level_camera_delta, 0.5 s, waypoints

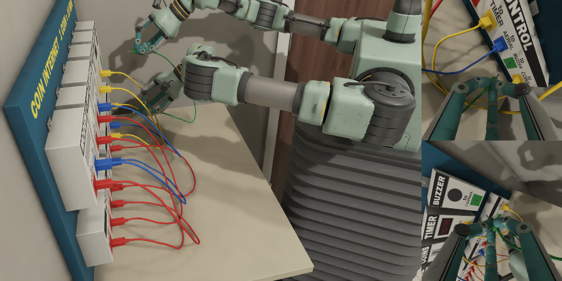R -214 370 995, -76 64 -9, 64 77 7, 5, tips 0 -6 145, 12 5 145, -11 5 145. L -208 543 931, -75 63 -19, -61 -78 -15, 5, tips 0 6 144, 11 -4 146, -12 -5 145. Base. Camera 1504, 0 58 81, 100 0 0

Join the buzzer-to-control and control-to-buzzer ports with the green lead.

R437521493500485503495t500501499i480497489m520496488 L445510502500501501495t500492495i484508490m515507491 B500500500
